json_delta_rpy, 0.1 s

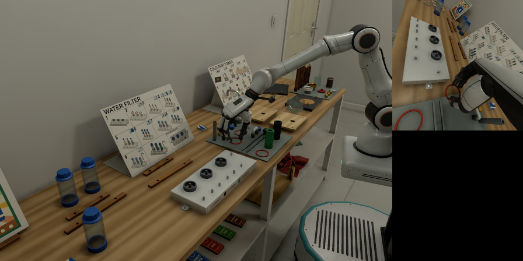R 658 252 858, 0 -1 -100, 78 62 0, 36, tips 21 36 176, 33 91 177, 9 96 178, -14 60 80, -31 60 73. Base. Camera 322 1490 1517, 35 -83 -44, -92 -39 0

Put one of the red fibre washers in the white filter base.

{"arm": {"position": {"x": 1.6, "y": 27.4, "z": 7.0}, "grip": 0.16, "ring": {"ring_x": -0.9, "ring_y": 1.3, "ring_z": -0.9}}}
